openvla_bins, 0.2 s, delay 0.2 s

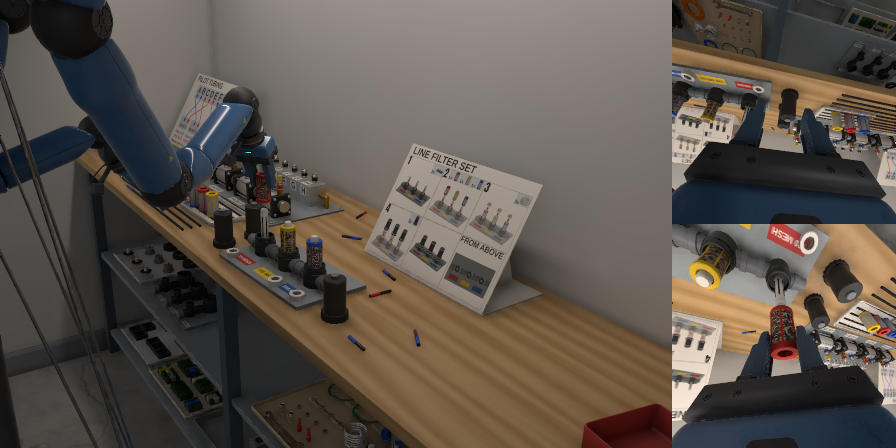R -176 -105 1718, 15 71 69, -93 -13 34, 35. L -419 -56 1686, 46 65 60, -58 -29 76, 50. Base. Camera 711, 0 -94 -35

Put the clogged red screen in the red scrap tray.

128 128 128 128 128 128 70 128 128 128 128 128 128 135 131 119 129
